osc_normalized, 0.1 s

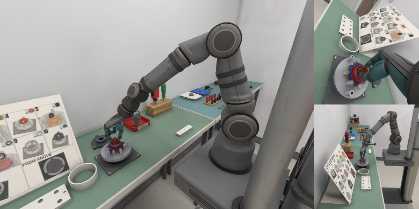R 406 280 92, 0 0 -100, 59 81 0, 7, tips 13 26 104, 13 53 105, 5 38 52. Base. Camera -71 489 453, 67 -63 -39, -68 -73 -1

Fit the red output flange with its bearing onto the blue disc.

[0.000, 0.000, 0.000, 0.000, 0.000, 0.000, 0.67, 0.000, -0.016, 0.000, 0.000, 0.016, 0.000, 0.000, 0.000, 0.000, 0.000, 0.000, 0.000]
